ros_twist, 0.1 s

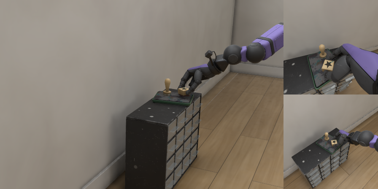R 397 288 347, 37 48 -79, 79 -61 0, 32, tips 15 19 122, 24 66 123, 7 67 123, -8 29 64, -17 31 56. Camera -88 1806 831, 38 -87 -31, -91 -41 3

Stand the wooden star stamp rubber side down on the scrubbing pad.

twist: {linear: {x: 0.002, y: 0.001, z: -0.015}, angular: {x: 0.00, y: 0.00, z: 0.00}}
gripper: {position: 0.017}
thumb: {thumb_x: 0.000, thumb_y: 0.000, thumb_z: 0.000}
index: {index_x: 0.000, index_y: 0.000, index_z: 0.000}
middle: {middle_x: 0.000, middle_y: 0.000, middle_z: 0.000}
ring: {ring_x: 0.000, ring_y: 0.000, ring_z: 0.000}
little: {little_x: 0.000, little_y: 0.000, little_z: 0.000}
